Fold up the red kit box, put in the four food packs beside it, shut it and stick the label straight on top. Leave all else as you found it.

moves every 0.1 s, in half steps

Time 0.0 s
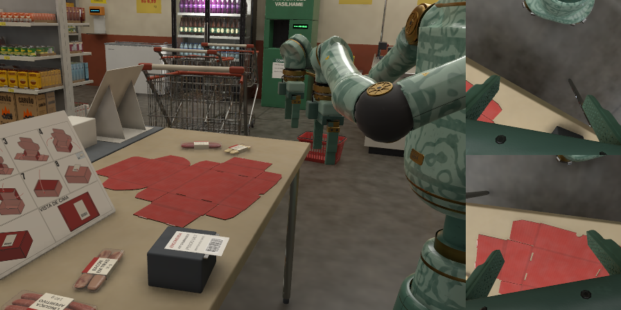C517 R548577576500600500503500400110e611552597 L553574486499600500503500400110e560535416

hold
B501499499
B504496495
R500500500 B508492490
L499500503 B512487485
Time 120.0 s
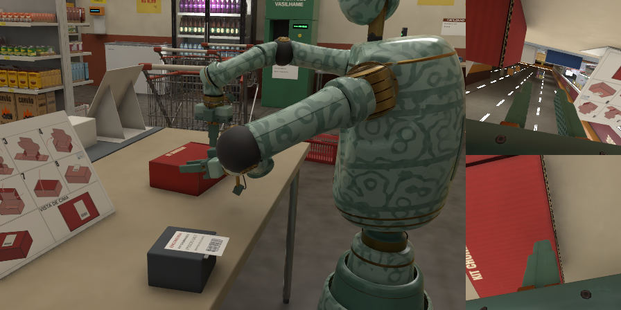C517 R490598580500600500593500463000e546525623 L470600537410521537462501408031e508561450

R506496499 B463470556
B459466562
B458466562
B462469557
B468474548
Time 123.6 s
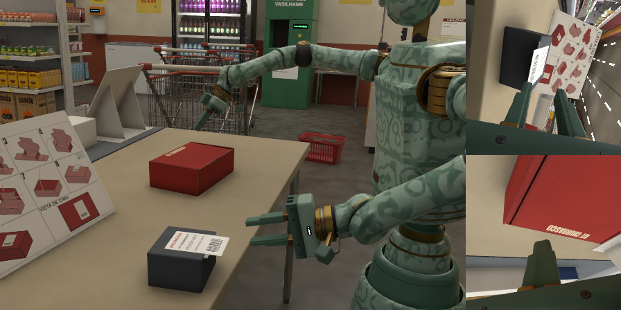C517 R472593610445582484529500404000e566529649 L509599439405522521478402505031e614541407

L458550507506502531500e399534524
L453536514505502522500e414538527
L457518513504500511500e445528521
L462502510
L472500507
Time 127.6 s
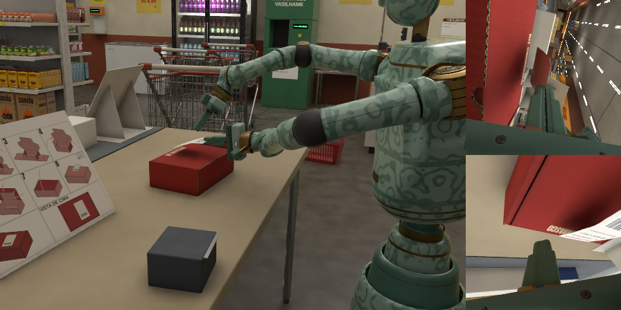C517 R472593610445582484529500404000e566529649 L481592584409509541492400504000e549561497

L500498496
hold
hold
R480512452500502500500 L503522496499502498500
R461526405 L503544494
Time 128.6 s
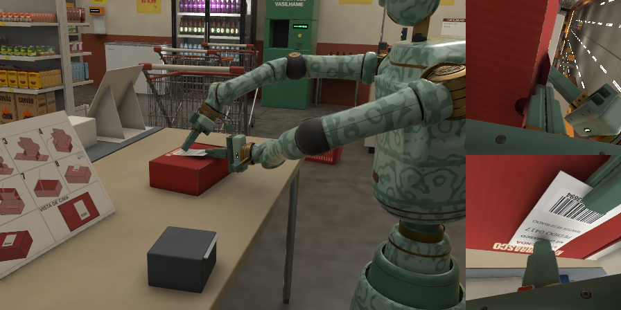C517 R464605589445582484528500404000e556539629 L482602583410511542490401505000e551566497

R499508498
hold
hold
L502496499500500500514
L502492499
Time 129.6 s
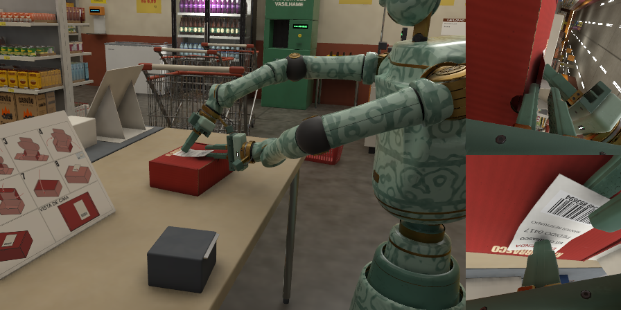C517 R464606589445582484528500404000e556539629 L483601583410511542490401505014e551565496

hold
hold
hold
L497500499
hold
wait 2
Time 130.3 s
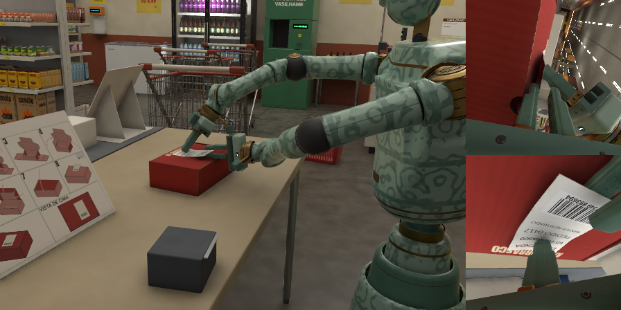C517 R464606589445582484528500404000e556539629 L482601583410511542490401505014e551565496

L518500492e497498486
L539498480e497502470
L560494469e499508453
R499506498 L568488467e501510449
R499496498 L547490478e501508465
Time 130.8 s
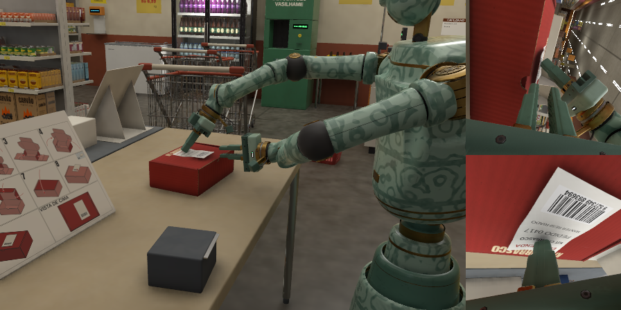C517 R464606589445582484528500404000e556539629 L495599577410511542490401505014e550566488

R506486494 Le500504488
R536484482e507462521 L502498499
R567490472e509452529
R555508476e509472520
R524520489
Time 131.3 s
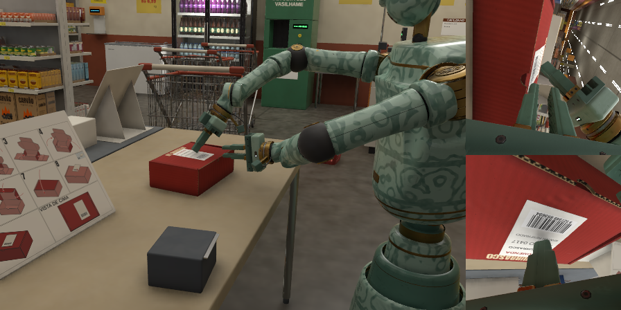C517 R473605585444582484528501404000e558532634 L496599576410511542490401505014e550567486

R505508497
R507486496
R537482484
R562494472
R552510478
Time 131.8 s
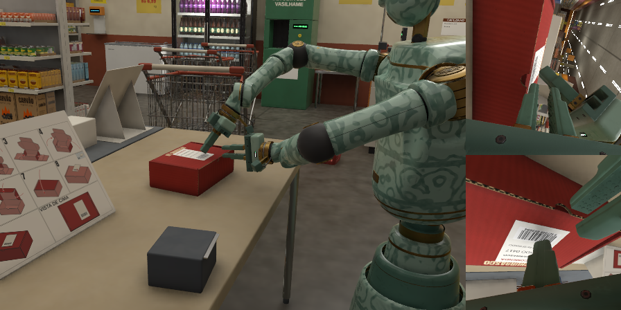C517 R481604581444582484528500404000e559529636 L496599576410511542490401505014e550567486

R522518490499500498500
R504498498
R500472500
R503470501
hold
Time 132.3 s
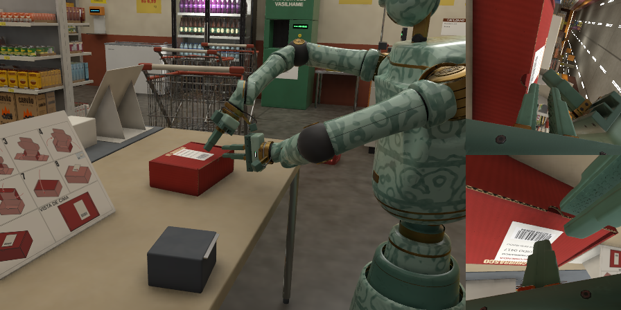C517 R483601581445582484528500404000e560527637 L496599576410511542490401505014e550567486

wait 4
L503498501
hold
hold
hold
R513460520500500500540e517468523 L511484496500500500536
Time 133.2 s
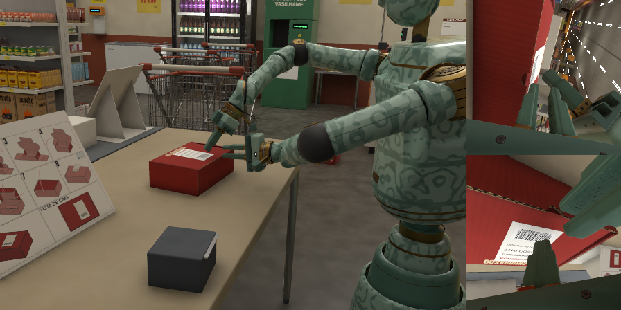C517 R483602581445582484528500404000e560527637 L496599576410511542490401505014e550567486

R528424542500500500540 L520468491
R541412557500500500540 L524458489
R547426568500500500520 L522460490
R548438574 L520462491
R548446574 L520464491e495488487
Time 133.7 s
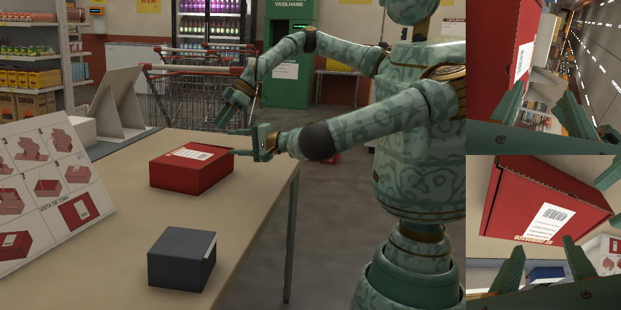C517 R492583596444582484528500404050e572516653 L501590574410511542490401505050e550565481

R533466548 L515476494
R515486519
hold
hold
hold
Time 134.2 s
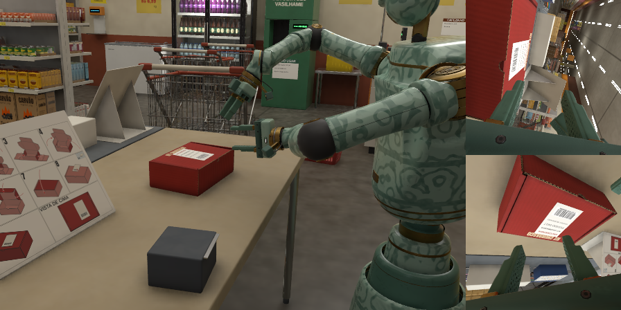C517 R496579602445582484528500404050e578514659 L503587573410511541490401505050e549563480

hold
hold
hold
hold
hold
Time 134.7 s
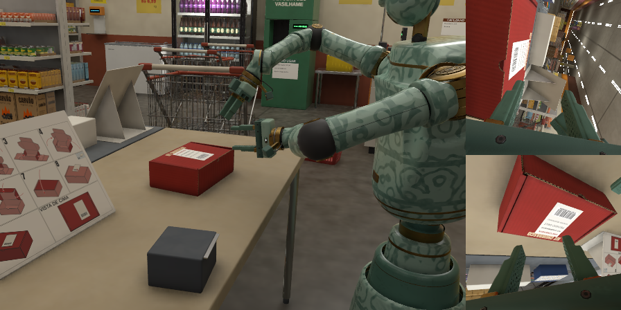C517 R496579602445582484527500404050e578514659 L503587573410511542490401505050e549563480

hold
hold
hold
hold
hold
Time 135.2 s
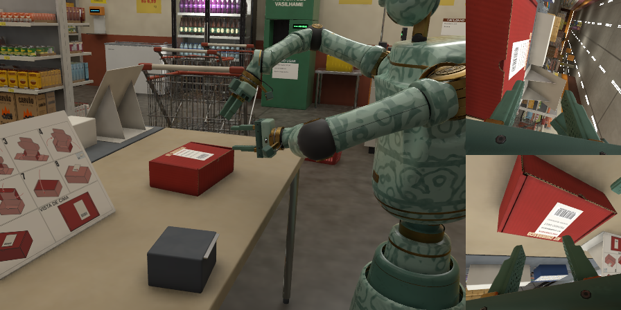C517 R496579602445582484527500404050e578514659 L503587573410511542490401505050e549563480

done
